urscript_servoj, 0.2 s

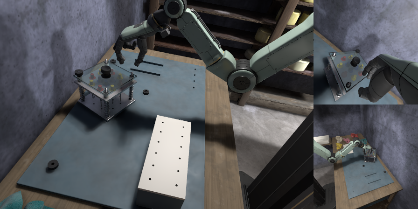R joints 8 28 101 7 -88 -8, 728 -44 1072, 8 0 -100, 100 5 8, 39, tips 19 27 148, 31 85 150, 8 85 150, -13 48 79. Torso joints 732. Base. Camera 547 664 1493, 5 -75 -66, -98 -17 12
servoj([0.1374, 0.4890, 1.7648, 0.1228, -1.5378, -0.1469])
rq_move(170)
set_thumb([0.019, 0.027, 0.148])
set_index([0.031, 0.085, 0.150])
set_middle([0.008, 0.085, 0.150])
set_ring([-0.013, 0.048, 0.079])
set_torso([0.732])
set_base([0.000, 0.000, 0.0000])

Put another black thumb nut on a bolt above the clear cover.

servoj([0.2063, 0.3998, 1.8260, 0.1999, -1.5335, -0.2394])
rq_move(169)
set_ring([-0.013, 0.049, 0.079])
set_base([0.000, 0.000, 0.0001])
